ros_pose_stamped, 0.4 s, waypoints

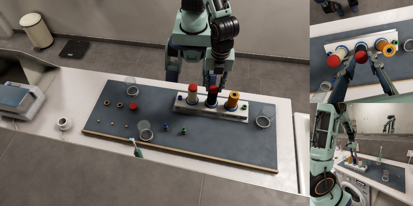R 467 130 173, 0 0 -100, -3 100 0, 36. Base. Camera 1085 81 914, -55 -19 -81, -20 97 -9
pose: {position: {x: 0.4669, y: 0.1298, z: 0.1734}, orientation: {x: -0.015, y: 1.000, z: 0.000, w: 0.002}}
gripper: {position: 0.0361}
base: {forward: 0.0000, left: 0.0000, turn_left: 0.000}

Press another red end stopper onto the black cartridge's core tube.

pose: {position: {x: 0.4669, y: 0.1299, z: 0.1653}, orientation: {x: -0.015, y: 1.000, z: 0.000, w: 0.002}}
gripper: {position: 0.0264}
base: {forward: 0.0000, left: -0.0001, turn_left: 0.000}
